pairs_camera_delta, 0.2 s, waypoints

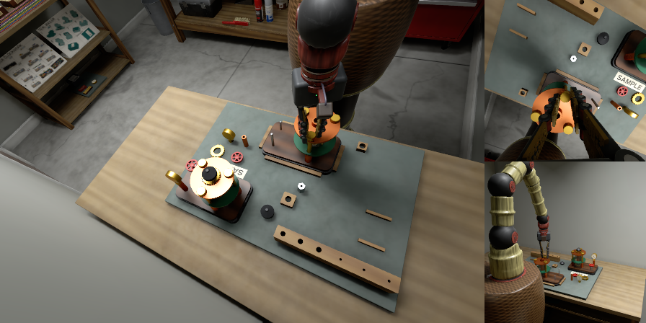R 171 -75 574, 18 48 86, -98 11 15, 22. Base. Camera 668, -19 -49 -85

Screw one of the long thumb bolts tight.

position x=+0 y=+0 z=+0 rotation rx=+0.1 ry=+0.0 rz=-0.1 grip=+15 | base forward=+0 left=+0 turn_left=+0.0
